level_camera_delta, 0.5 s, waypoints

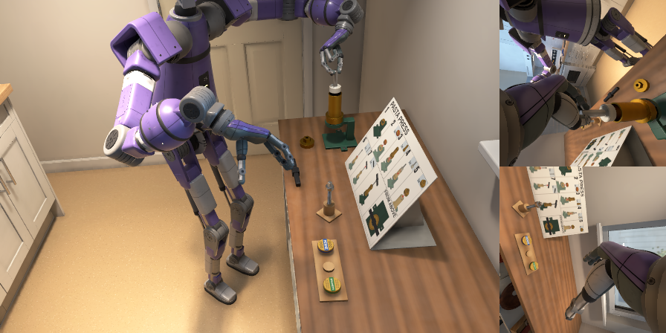R -24 643 805, 25 72 -65, 94 0 35, 96, tips 15 -12 123, 21 106 124, 4 106 125, -13 107 122. L 239 710 1437, 15 77 -62, 97 1 25, 9, tips 16 -34 124, 24 -58 125, 6 -59 126, -10 -43 56. Base. Camera 1014, -6 61 79, 100 9 0

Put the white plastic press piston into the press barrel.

R500500500t500500500 L501516500503501499491t501486496i499507498m500507497r500500500
